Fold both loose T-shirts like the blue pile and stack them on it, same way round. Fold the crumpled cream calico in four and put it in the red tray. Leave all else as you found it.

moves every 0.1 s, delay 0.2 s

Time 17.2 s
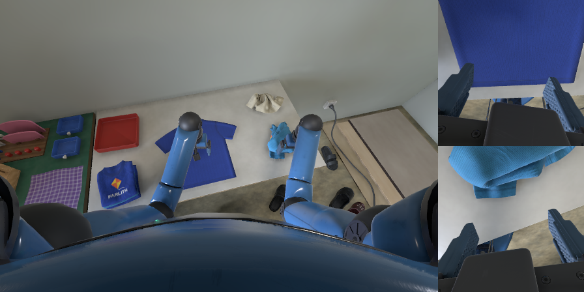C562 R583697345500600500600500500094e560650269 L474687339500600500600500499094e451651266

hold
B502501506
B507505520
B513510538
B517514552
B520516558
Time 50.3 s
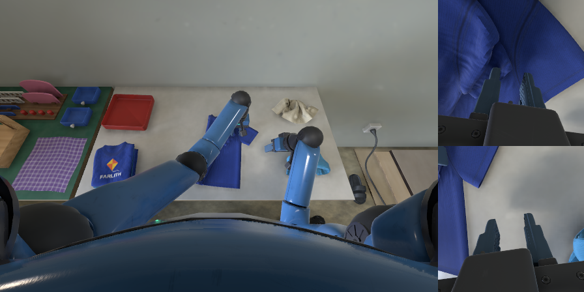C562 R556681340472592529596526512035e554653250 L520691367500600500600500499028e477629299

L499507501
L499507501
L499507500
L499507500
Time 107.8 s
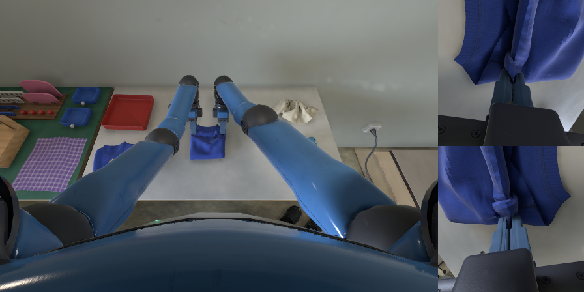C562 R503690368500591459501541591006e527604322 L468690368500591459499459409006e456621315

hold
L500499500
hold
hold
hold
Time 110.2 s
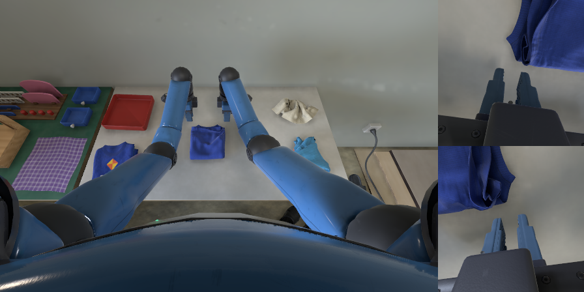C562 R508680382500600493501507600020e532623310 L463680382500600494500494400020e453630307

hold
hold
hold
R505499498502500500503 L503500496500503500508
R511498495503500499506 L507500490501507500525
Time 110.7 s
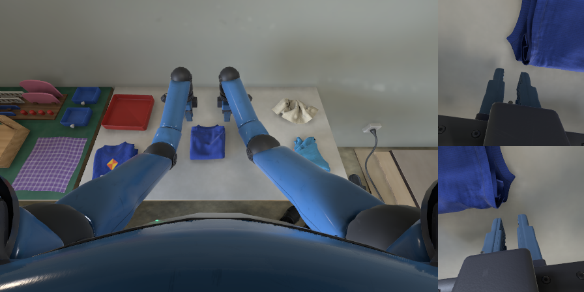C562 R508680382500600492501508600020e532623310 L463680382500600494499494400020e453630307

R517498492503500499500 L512500484502511499500
R521497490504500500504 L515499480502514499540
R523497488504500500500 L516499479502516499528
R522498488504500500504 L516500480502516500530
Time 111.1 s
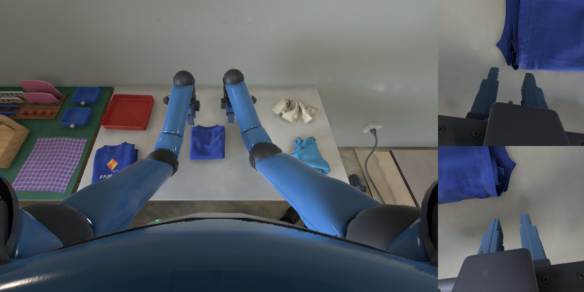C562 R514680380500600497501503600029e535628306 L467680377500600495487495401040e454633303

R520499488504500500500 L516500481502516500500
R519499488504500500500 L515500481502515499509
R519499486504500499500 L516501480501515499500
R520500485 L517502480500516500505
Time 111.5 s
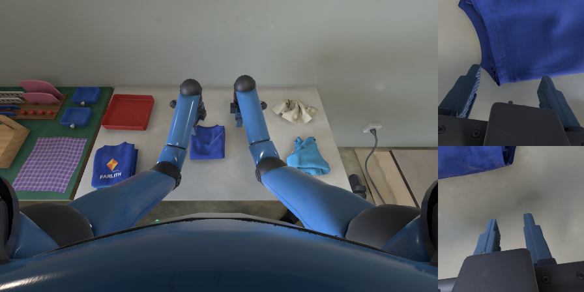C562 R523679375500600503501497600033e540636298 L474680369500600499463499407083e456639295

R520500483501500500500 L517503479500516500500
R519500483502500500500 L517505480500516500505
R515500484 L514507484500515500500
R510500486501500500500 L510510489500514500500
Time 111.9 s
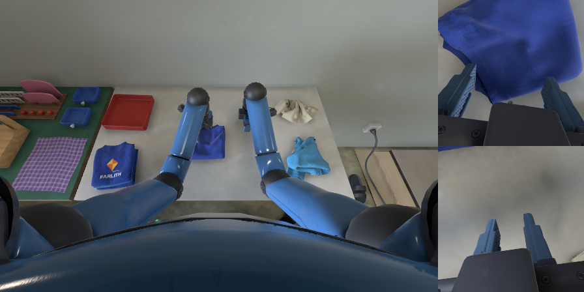C562 R532679368500600507500493600033e544642289 L481681360500600500442500419093e458643287

R504500489 L505517494500509499500
R501500491 L501524498
R500500494 L499524500
R500500496 L500521500500500500500
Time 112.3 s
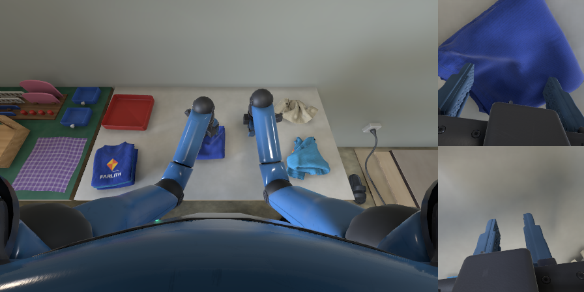C562 R535679362500600509500491600033e547646282 L485687356500600500429500430094e458645283

L500512500
hold
hold
hold
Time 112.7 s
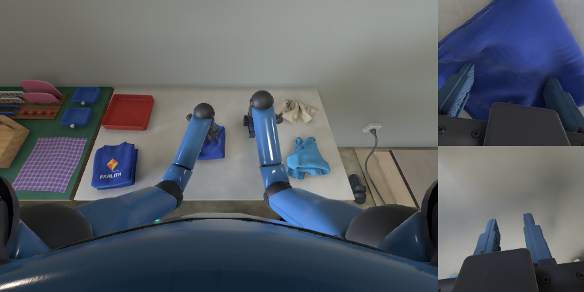C562 R536679361501600509500491600033e547646281 L485695356500600500429500430094e457646281

hold
L500501500
hold
hold
L500501500
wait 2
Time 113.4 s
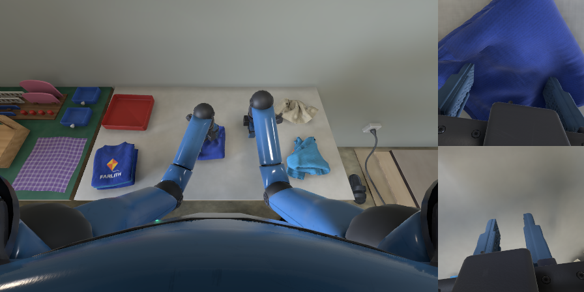C562 R536679361501600509500491600033e547646281 L485695356500600500429500430094e457646281

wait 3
L500501499500498500500
L499501498500492500500
L498500497500485500500
L497500497500482500500
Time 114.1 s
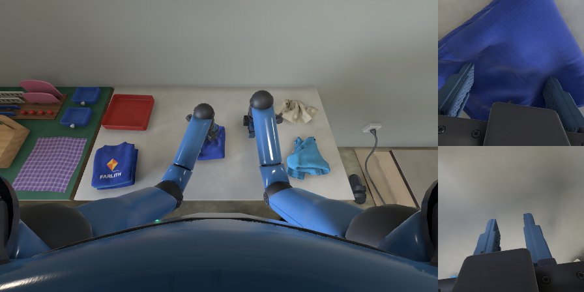C562 R536679361501600509500491600033e547646281 L485695355500600500431500428094e457646281

L497501497500481500500
L498501497499481500500
L498501496499482500500
L498501496500482500500
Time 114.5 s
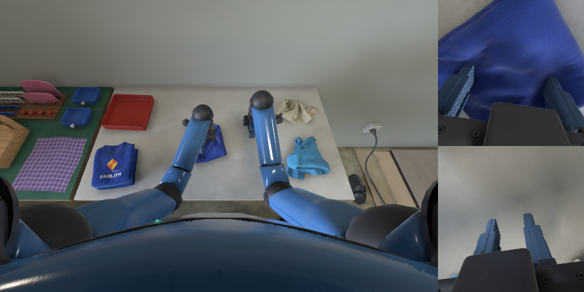C562 R536679361501600509500491600033e547646281 L484695354500600500453500412094e457646280

L497501497500482500500
L497501497500482500500
L498501496500481500500
L498501496500481501500
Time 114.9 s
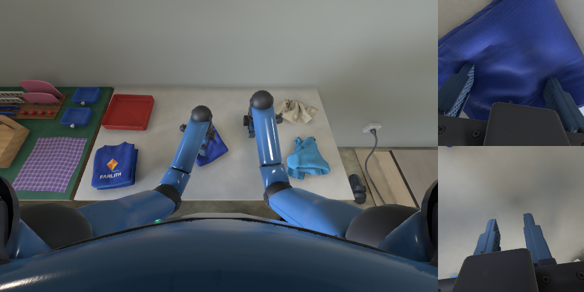C562 R536679361501600509500491600033e547646281 L483695353501600500478500402094e456647278

L498501497500482501500
L498501497500482500500
L498501497499483500500
L498501498499490500500
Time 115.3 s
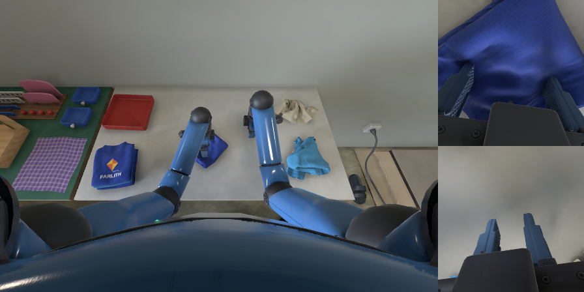C562 R536679361501600509500491600033e547646281 L482695352500600500503500400094e456648277

L499501499
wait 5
L500502499
hold
hold
hold
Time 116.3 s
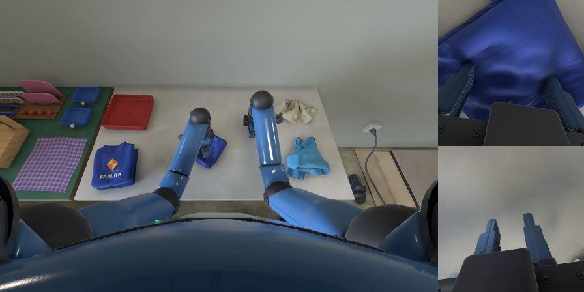C562 R536679361501600509500491600033e547646281 L482695351500600500518500402094e455648276

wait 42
L500501500500500500500
L499501498500494500500
L498501497500486500500
L497502496500481500500
L497502496499480500500
L497501496499481500500
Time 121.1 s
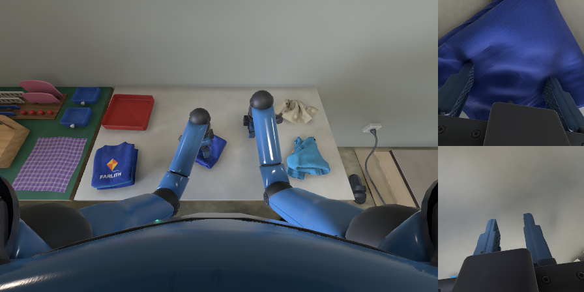C562 R536679361501600509500491600033e547646281 L481695350500600500528500404094e455648275

L497501497500481500500
L497501497500481500500
L497501496499481500500
L497501496499480500500
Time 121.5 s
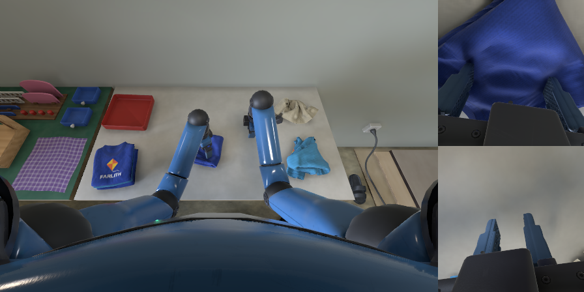C562 R536679361501600509500491600033e547646281 L480695349500600500552500414094e454649274

L497501496500480500500
L497501496500481500500
L497500496500481500500
L497500496500481500500
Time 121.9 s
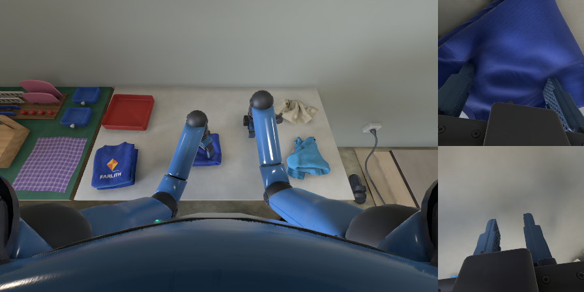C562 R536679361501600509500491600033e547646281 L479695347500600500577500436094e453649272

L497501497499481500500
L498501497499480500500
L498501497500480500500
L497501496500481500500
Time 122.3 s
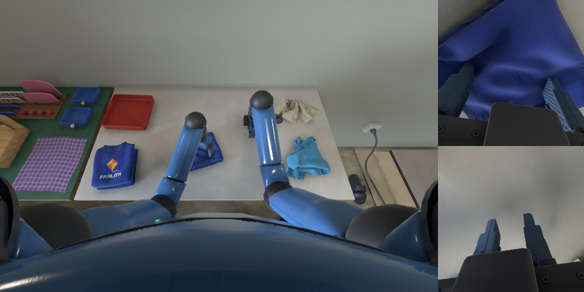C562 R536679361501600509500491600033e547646281 L478695346500600500592500461094e453650271

L497501496500481500500
L498501496500481500500
L498501497500481500500
L497501497500481500500
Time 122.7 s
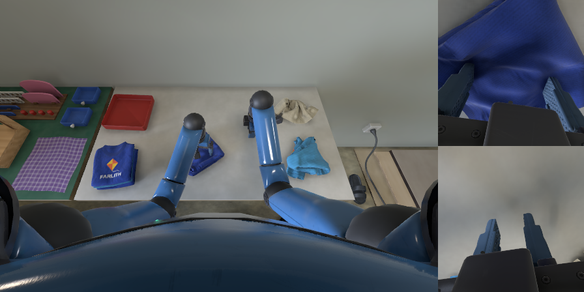C562 R536679361501600509500491600033e547646281 L477695344500600500599500486094e452650269

L497501496500481500500
L497501496500481500500
L497501496500481500500
L497501496499481500500
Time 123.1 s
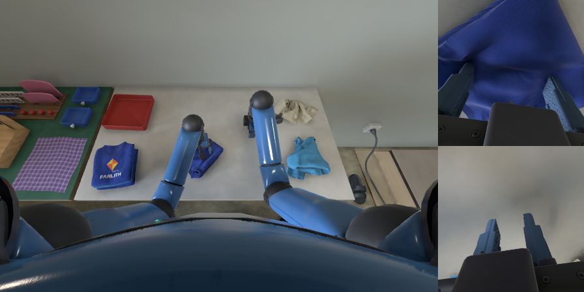C562 R536679361501600509501491600033e547646281 L475695343500600500598500518094e451651268

L497501496499481500500
L498501497500481500500
L498501496500481500500
L497501496500480500500
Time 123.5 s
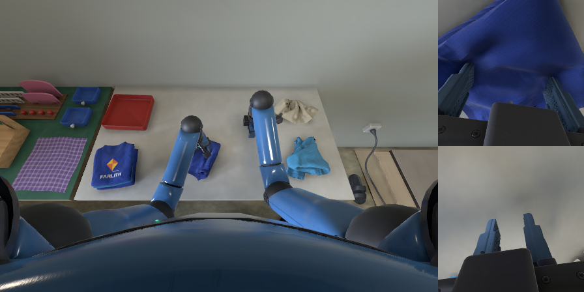C562 R536679361501600509500491600033e547646281 L474695341500600500589500546094e451651266

L497501496500481500500
L498501498500488500500
L499501499500495500500
hold
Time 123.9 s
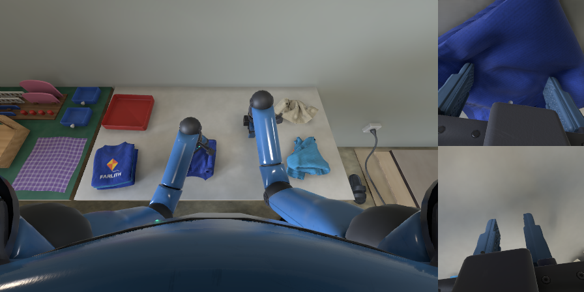C562 R536679361501600509500491600033e547646281 L473695340500600500572500569093e450651265

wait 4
L500500500
hold
L500501500
hold
L500499500
L500492500
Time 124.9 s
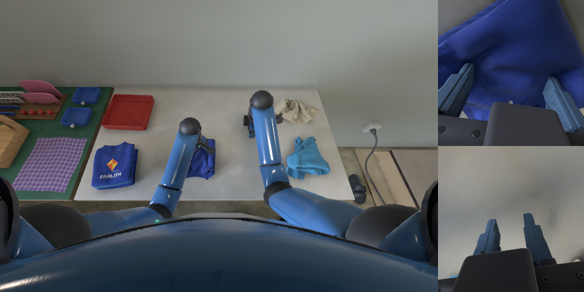C562 R536679361501600509500491600033e547646281 L473695340500600500569500573093e450651264

L500485500500501500497
L500480501501502499500
L499478502503504499490
L494481502504508500500
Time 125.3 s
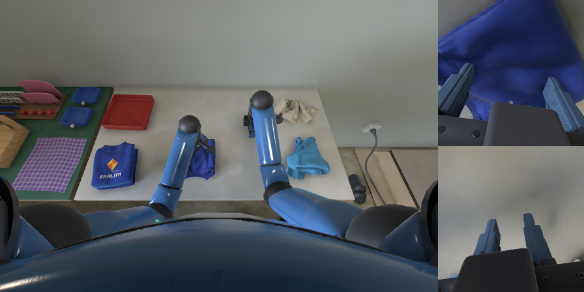C562 R536679361501600509500491600033e547646281 L473691339500600500569500572094e450651265

L489487502504512501489
L484490504505514501500
L480492505505515501492
L477494505503515501500
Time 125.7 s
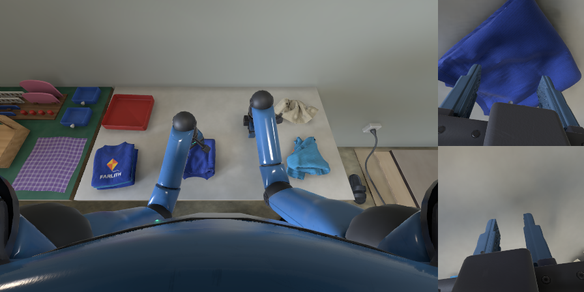C562 R536679361501600509500491600033e547646281 L470683341501600506579496561076e450651265

L476495505501514502492
L477496506501514502500
L479498506501515502496
L481499505500515502500
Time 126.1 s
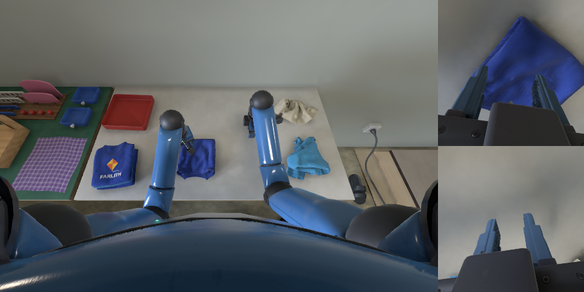C562 R536679361501600509500491600033e547646281 L460681343501599510591495542060e448652264

L483499505500514502495
L484500505500514502500
L485500504500515502496
L485500505500515502500
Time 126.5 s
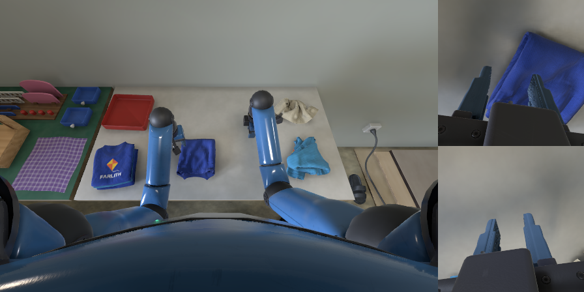C562 R536679361501600509500491600033e547646281 L451680345501599510598497520051e446652265

L485500505500515502495
L486499505499515502500
L487499505498514501500
L490500504499511501500
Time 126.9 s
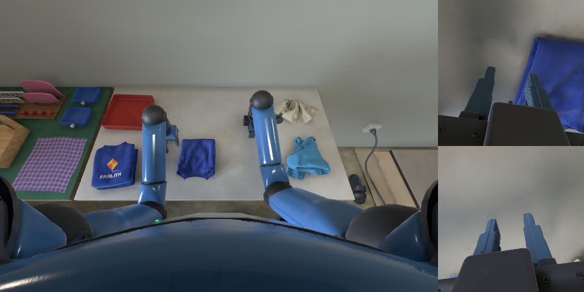C562 R536679361501600509500491600033e547646281 L445680348500600510600500497042e445651267

L493500503500508501500
L496500501500504501500
hold
hold
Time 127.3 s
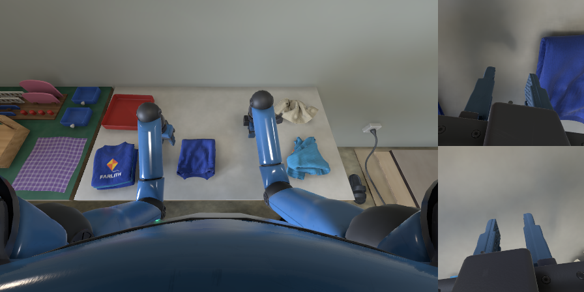C562 R536679361501600509500491600033e547646281 L441680349501600508598501482042e444650270

hold
R495500500 L502499501501503500500
R489501499499500500503 L504499503501507500500
R483501499498500500500 L505500504500511501500
R478501499497500500504 L506500504499514501500
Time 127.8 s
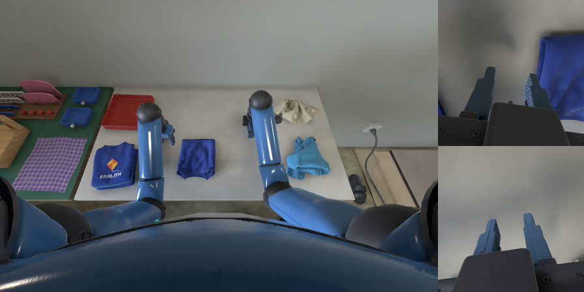C562 R534679361501600509501491600033e547646281 L441680350500600509598502478042e444650270

R477501499497500500500 L507500505498515501500
R478502499 L507501505498515501500
R479501500498500501500 L507501505500515501500
R479502499497500501500 L507500504500515501500
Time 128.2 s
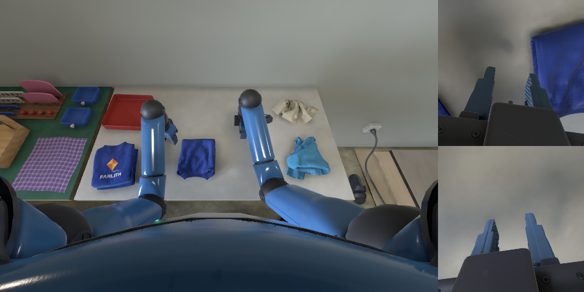C562 R525679360501600505501495600037e544645283 L444680352501600507591502458042e444650272

R479502499497501500500 L507500504500515501500
R480502499497501500504 L506500504499515501500
R481502499497500500500 L506501504499515501500
R482502500 L507501504500515501500
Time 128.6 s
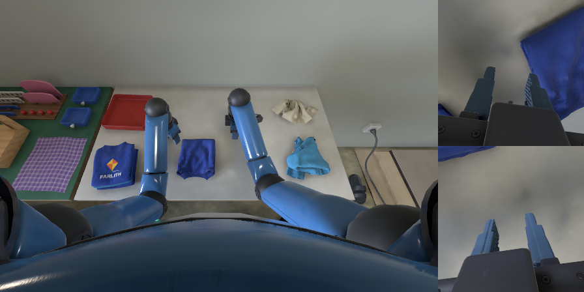C562 R516681360501600501501499600037e540643286 L447681354501600506579504438042e445649274

R483502499498500501500 L507501504500515501500
R484502499497500501500 L507501503498515500500
R484502500 L507501503497515500500
R484503500498500500500 L507502504498515500500
